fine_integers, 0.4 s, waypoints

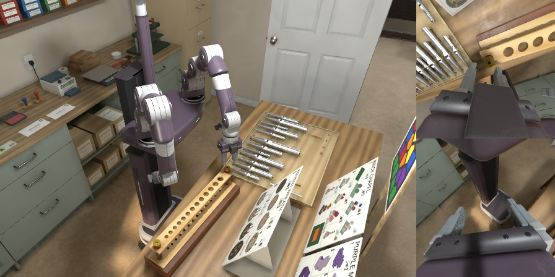R 147 -262 150, -56 48 -68, 65 76 0, 94. L 396 -86 202, 0 0 -100, -63 -78 0, 41. Base. Camera 783 -1010 1147, -36 68 -63, 88 47 0
14709,-26166,15037,-8108,-21977,-3536,9400,39614,-8571,20188,29596,-10510,-78,4127,0,0,0

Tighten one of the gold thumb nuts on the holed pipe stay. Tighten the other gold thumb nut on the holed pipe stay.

15644,-27697,15703,-8379,-22350,-3382,4356,39627,-8577,20179,29601,-10511,-78,4127,-19,-8,0
